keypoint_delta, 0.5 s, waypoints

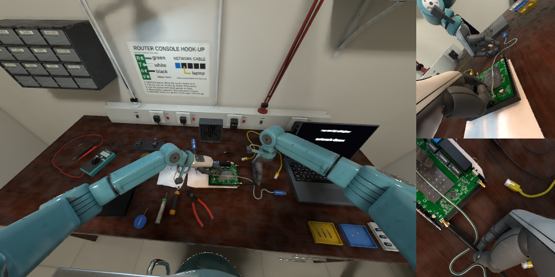R 220 574 280, -2 66 -75, 3 75 66, 0, tips 17 38 124, 20 55 125, 7 45 63. L -3 579 327, 14 99 4, -94 15 -30, 0, tips 33 -78 95, 29 -109 121, 5 -40 64. Base. Head 3 47. Camera 1343, 0 73 69, 100 0 0

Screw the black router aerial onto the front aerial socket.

R498463434505585615506566636t499496500i497504500m500500500 L501502500497500499497500500t501500500i500501501m500500500 B500500500 E499500
